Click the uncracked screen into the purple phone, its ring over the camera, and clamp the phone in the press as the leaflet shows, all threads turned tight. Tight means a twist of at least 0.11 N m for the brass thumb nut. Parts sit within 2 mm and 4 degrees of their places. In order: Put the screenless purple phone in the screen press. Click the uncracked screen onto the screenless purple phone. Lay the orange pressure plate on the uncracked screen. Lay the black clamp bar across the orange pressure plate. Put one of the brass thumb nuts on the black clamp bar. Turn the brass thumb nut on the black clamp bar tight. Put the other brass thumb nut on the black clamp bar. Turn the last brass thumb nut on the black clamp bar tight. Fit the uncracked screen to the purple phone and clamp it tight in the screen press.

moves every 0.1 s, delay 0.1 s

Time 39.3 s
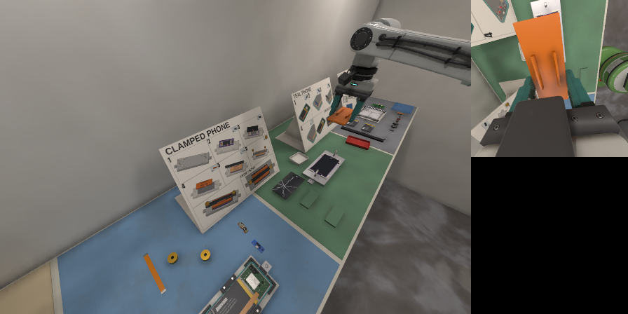C541 R597574386500600500568500427057e623525304 E456540

R507563499
R502564500
R500564500
R499562500
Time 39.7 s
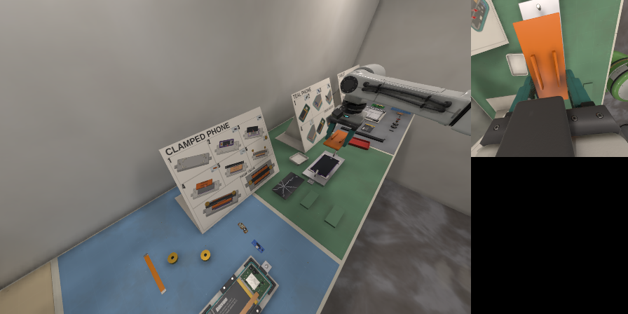C541 R599598385500600500568500427057e624538303 E456540

R499558500
R500545500
R500530500e496514500
R500514500
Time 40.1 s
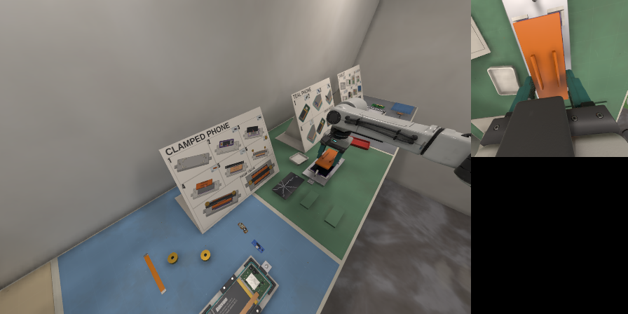C541 R599622385500600500568500427057e621552303 E456540

hold
hold
hold
R500504500
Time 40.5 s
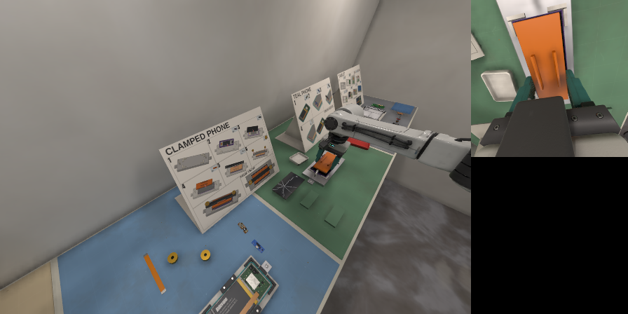C541 R599625385500600500568500427057e621553303 E456540

R500508500
R500508500
R500505500
hold
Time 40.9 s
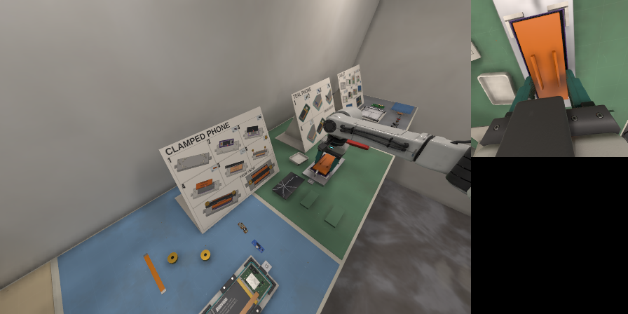C541 R599628385500600500568500427057e620555303 E456540

hold
R500501500500500500511
hold
hold
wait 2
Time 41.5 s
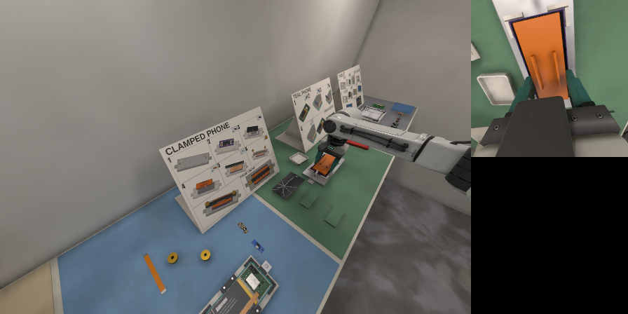C541 R599629385500600500568500427067e620555303 E456540

hold
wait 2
R501489499500499500500
R502478499500496500500
R509472500500482500500e507482498
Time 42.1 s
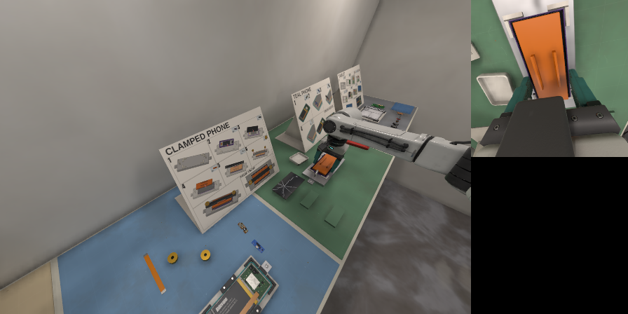C541 R599626385500600500569500428068e621553303 E456540

R515474499500467500476e508480498
R519478499500459500500e508481496
R519484499500457500500e506487497
R519489499500457500500e505490497
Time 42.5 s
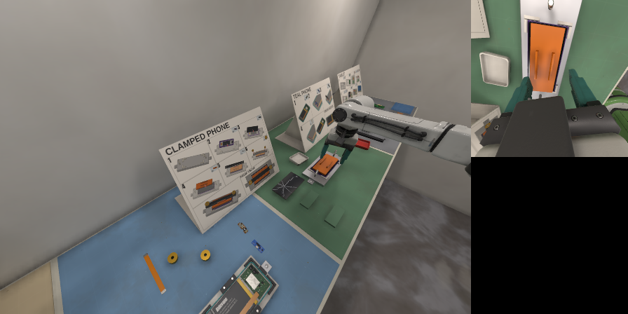C541 R604617385500600500592500460068e623547302 E456540

R520491498500457500500e505491497
R520492498500456500500e504493498
R519494499500456500500e503494498
R518494499500458500500e503493498
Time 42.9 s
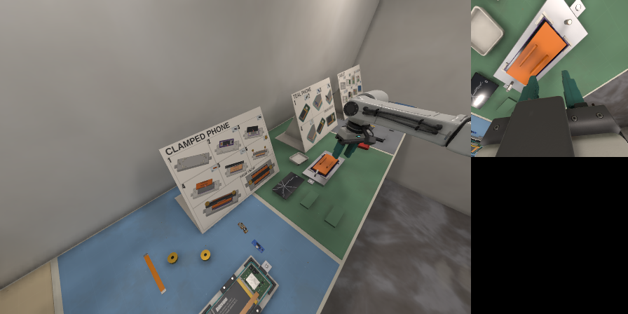C541 R613613384500600500598500521044e625544300 E456540

R517495499500462499500e503493497
R513496499500471499500
R508497500500481500500
R504498500500491500500
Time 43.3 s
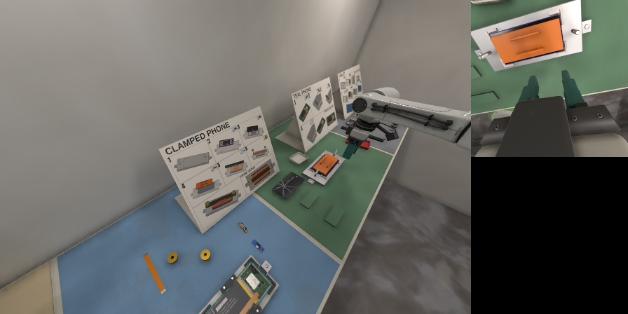C541 R619611384500600500573500568044e626541299 E456540

hold
hold
hold
B500499500
B500495500
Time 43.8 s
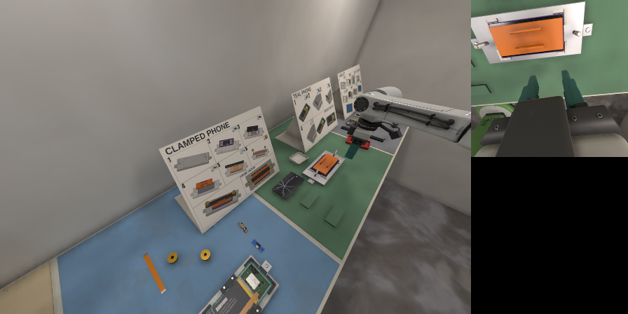C541 R620610384500600500568500574044e627541299 E456540

B500489500
B499483500
B498477500
B498471500
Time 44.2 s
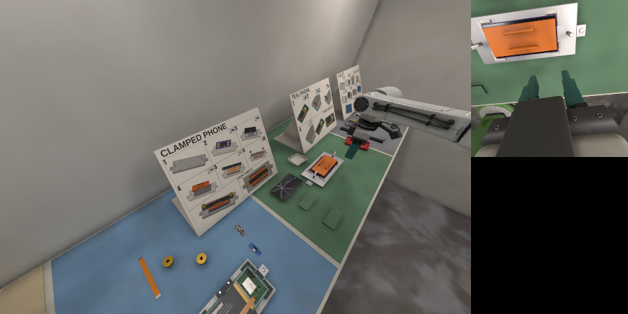C541 R620610384500600500568500574044e627541299 E456540

B498466500
B498462500
B498458500
B497454500
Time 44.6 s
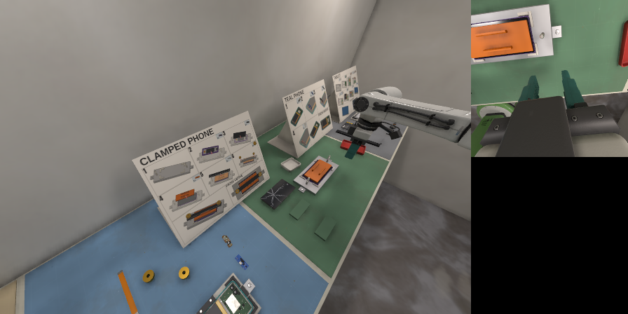C541 R620610384500600500568500574044e627541299 E456540

B497452499
B497450499
B497447500
B497446500
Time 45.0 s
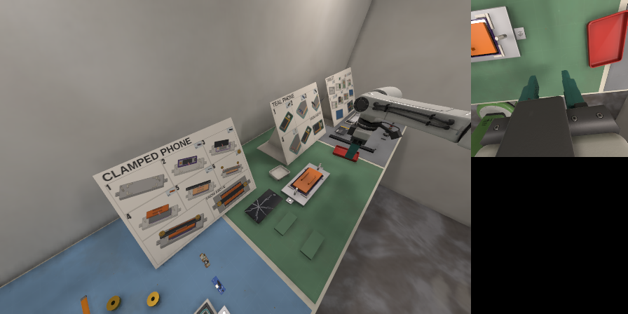C541 R620610384500600500568500574044e627541299 E456540

B497447500
B497448500
B497449500
B497451500
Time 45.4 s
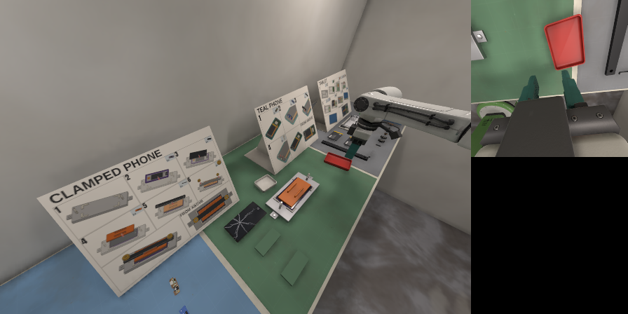C541 R620610384500600500568500574044e627541299 E456540

B497454500
B497457500
B498461500
B498465499
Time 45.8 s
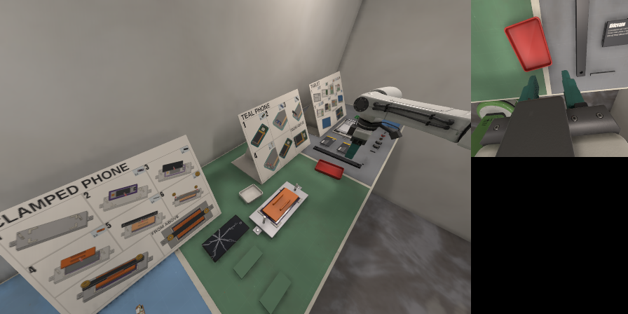C541 R620610384500600500568500574044e628541300 E456540

B498470499
B499476500
B499482500
B499488500
